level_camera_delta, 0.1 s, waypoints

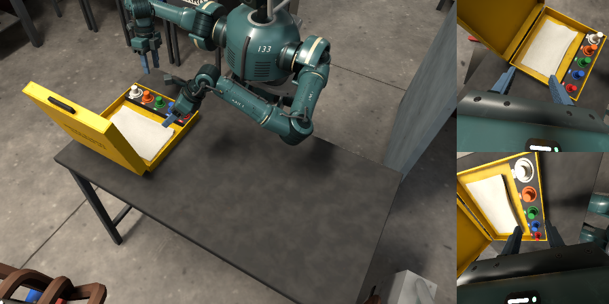R -280 873 1043, 4 96 -27, 48 22 85, 46. L -185 853 784, -61 79 2, 20 12 97, 68. Base. Camera 1046, 0 80 60, 100 0 0

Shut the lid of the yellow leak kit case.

R535480515500500499500 L497474469510492515500 B500499500
